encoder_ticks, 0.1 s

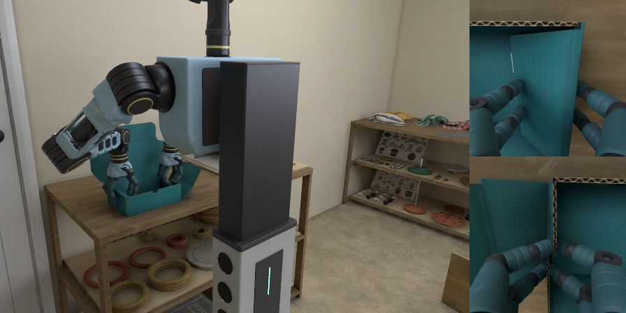R joints 41 27 -63 91 44 -88 -38, 464 -104 54, 7 1 -100, -2 100 1, 0, tips 18 1 122, 19 13 129, -19 6 131, -19 -6 130. L joints 46 26 -67 86 51 -87 -37, 464 99 50, 0 -1 -100, 1 100 -1, 51, tips 18 33 131, 19 -33 132, -19 -34 131, -19 33 131. Torso joints 767. Base. Camera -687 622 565, 70 -65 -28, -68 -74 2
2511,2352,1337,3085,2554,1050,1617,0,18,1,122,19,13,129,-19,6,131,-19,-6,130,2568,2342,1281,3031,2631,1061,1623,51,18,33,131,19,-33,132,-19,-34,131,-19,33,131,767,0,0,2048

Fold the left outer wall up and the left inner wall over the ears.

2512,2349,1335,3081,2552,1049,1617,0,18,20,105,19,-18,111,-19,-31,104,-19,30,103,2567,2342,1279,3030,2627,1062,1623,51,18,33,131,19,-33,131,-19,-34,132,-19,33,131,767,0,0,2048
